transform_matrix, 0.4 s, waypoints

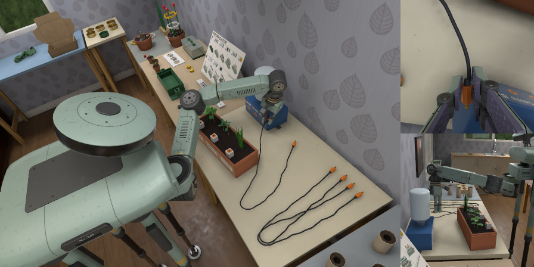R 734 180 127, -7 17 -98, -38 91 19, 13. Base. Camera 239 -561 1001, 14 69 -71, 90 -39 -20
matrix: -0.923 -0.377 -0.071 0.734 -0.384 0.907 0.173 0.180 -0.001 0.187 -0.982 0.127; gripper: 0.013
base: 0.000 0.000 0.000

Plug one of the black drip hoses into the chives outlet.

matrix: -0.994 -0.098 -0.043 0.695 -0.107 0.900 0.422 0.281 -0.002 0.424 -0.906 0.102; gripper: 0.000
